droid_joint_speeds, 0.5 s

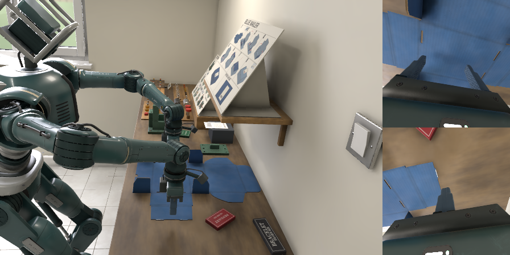R joints 104 52 -120 92 -81 71 -140, 491 -309 856, -1 1 -100, -7 -100 -1, 0. L joints 89 8 -100 71 -87 81 -122, 515 4 859, 0 1 -100, -7 -100 -1, 95. Torso joints 348. Base. Camera 390 -1093 1487, 16 90 -40, 99 -15 7

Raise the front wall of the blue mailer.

[-0.18, -0.06, -0.02, -0.06, -0.08, -0.16, 0.03, 1.00, -0.17, -0.04, -0.08, -0.11, -0.10, -0.15, -0.03, 0.14, 0.000, 0.000, 0.000, 0.000]
